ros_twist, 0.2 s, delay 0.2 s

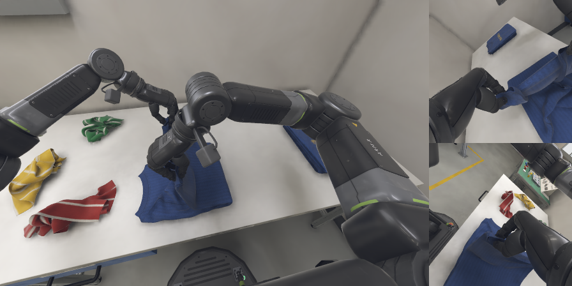R 315 38 1016, 0 -6 -100, 0 100 -6, 2, tips 15 30 124, 21 47 124, 5 47 125, -13 47 122, -28 49 109. L 525 45 1017, 0 -6 -100, -5 100 -6, 1, tips 15 -33 124, 21 -49 125, 4 -49 126, -12 -47 122, -27 -49 110. Base. Head -12 45. Camera 99 -17 1365, 65 -15 -74, -21 -98 1

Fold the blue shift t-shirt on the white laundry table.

right_twist: {linear: {x: -0.008, y: 0.072, z: -0.089}, angular: {x: -0.13, y: 0.00, z: 0.00}}
right_gripper: {position: 0.000}
right_thumb: {thumb_x: 0.000, thumb_y: 0.000, thumb_z: 0.000}
right_index: {index_x: 0.000, index_y: 0.000, index_z: 0.000}
right_middle: {middle_x: 0.000, middle_y: 0.000, middle_z: 0.000}
right_ring: {ring_x: 0.000, ring_y: 0.000, ring_z: 0.000}
right_little: {little_x: 0.000, little_y: 0.000, little_z: 0.000}
left_twist: {linear: {x: -0.008, y: 0.076, z: -0.088}, angular: {x: -0.11, y: -0.02, z: 0.00}}
left_gripper: {position: 0.000}
left_thumb: {thumb_x: 0.000, thumb_y: 0.000, thumb_z: 0.000}
left_index: {index_x: 0.000, index_y: 0.000, index_z: 0.000}
left_middle: {middle_x: 0.000, middle_y: 0.000, middle_z: 0.000}
left_ring: {ring_x: 0.000, ring_y: 0.000, ring_z: 0.000}
left_little: {little_x: 0.000, little_y: 0.000, little_z: 0.000}
cmd_vel: {linear: {x: 0.000, y: 0.000}, angular: {z: 0.00}}
head: {pan: 0.00, tilt: 0.00}
